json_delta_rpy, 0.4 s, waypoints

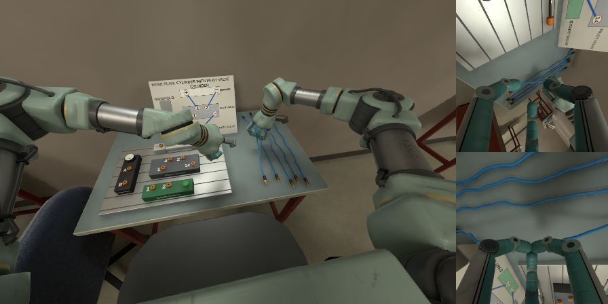R 613 -245 96, 15 11 -98, -76 65 -4, 3, tips 0 -9 133, 7 3 133, -10 6 134. L 483 -64 195, 43 -48 -76, 90 30 32, 44, tips 0 30 147, 26 -15 147, -26 -15 147. Base. Head -10 48. Camera 105 -15 588, 66 -12 -75, -17 -98 0

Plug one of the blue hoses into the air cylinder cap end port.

{"right": {"position": {"x": -8.5, "y": 5.5, "z": 60.1}, "rotation": {"roll": 10.4, "pitch": -6.8, "yaw": -16.5}, "grip": 0.00, "thumb": {"thumb_x": 0.0, "thumb_y": 3.2, "thumb_z": -2.6}, "index": {"index_x": -5.4, "index_y": -1.8, "index_z": -4.0}, "middle": {"middle_x": 6.4, "middle_y": -3.8, "middle_z": -5.0}}, "left": {"position": {"x": -6.8, "y": -27.9, "z": -30.4}, "rotation": {"roll": 5.0, "pitch": 4.3, "yaw": 1.5}, "thumb": {"thumb_x": 0.0, "thumb_y": 0.2, "thumb_z": -0.5}, "index": {"index_x": 0.4, "index_y": -0.1, "index_z": 0.1}, "middle": {"middle_x": 0.0, "middle_y": -0.6, "middle_z": 0.2}}}
